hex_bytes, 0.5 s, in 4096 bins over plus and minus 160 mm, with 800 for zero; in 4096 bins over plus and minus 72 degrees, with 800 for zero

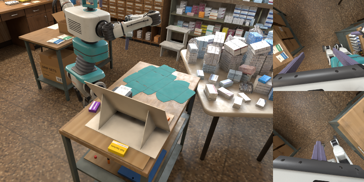R -65 723 1657, -10 99 10, 14 11 -98, 0. L -340 424 1889, 0 100 0, 69 0 -72, 128. Base. Camera 811, 2 58 82, 100 -3 0

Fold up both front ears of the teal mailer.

800800800800800800FF380480C7F98008008000007E280077D
